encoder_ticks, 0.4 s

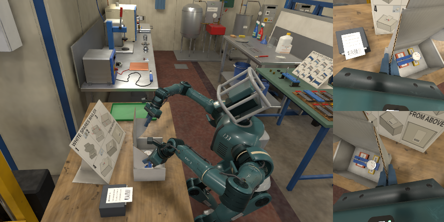R joints 104 53 -83 106 -90 77 26, 519 -186 980, 45 25 -86, 49 -87 0, 2. L joints 125 44 -112 113 85 -50 45, 525 105 980, 60 -33 -73, -49 -87 -1, 2. Torso joints 250. Base. Camera 533 803 1721, -11 -83 -55, -99 11 5
3231,2651,1105,3256,1022,2925,2345,2,3473,2548,771,3330,3010,1476,2561,2,250,0,0,2048

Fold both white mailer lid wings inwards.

3263,2573,1060,3357,858,3005,2794,0,3514,2379,746,3380,2834,1301,3078,1,250,0,0,2048
